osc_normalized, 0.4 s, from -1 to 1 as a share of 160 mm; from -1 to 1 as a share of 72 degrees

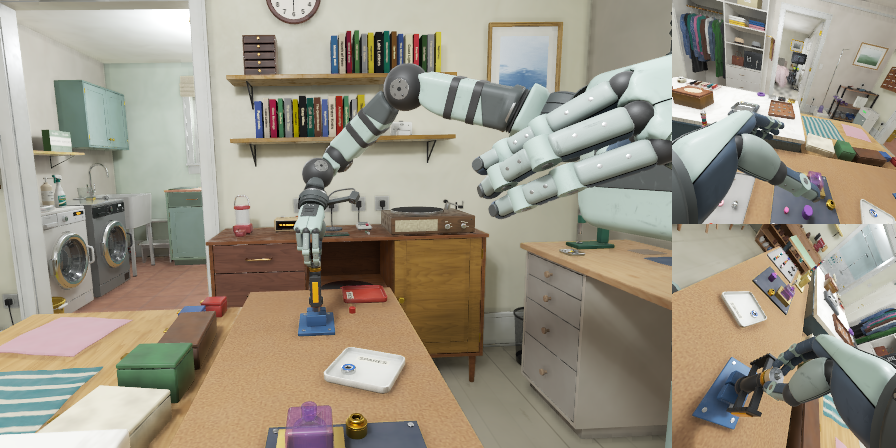R 499 -379 142, 1 1 -100, 35 94 1, 18, tips 14 22 104, 20 52 105, 5 53 105, -8 36 47. L 419 219 331, 29 -83 -48, -95 -30 -4, 81, tips 13 10 103, 18 -89 104, 3 -89 105, -11 -90 102. Base. Camera 593 450 338, -17 -98 -14, -99 17 -2

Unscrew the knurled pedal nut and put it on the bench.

[-0.005, -0.004, -0.004, -0.005, -0.007, 0.460, 0.92, 0.000, 0.000, 0.000, 0.000, 0.000, 0.000, 0.000, 0.000, 0.000, 0.000, 0.000, 0.000, 0.001, -0.002, 0.000, 0.000, 0.000, 0.000, -1.00, 0.000, 0.000, 0.000, 0.000, 0.000, 0.000, 0.000, 0.000, 0.000, 0.000, 0.000, 0.000, 0.000, 0.000, 0.000]
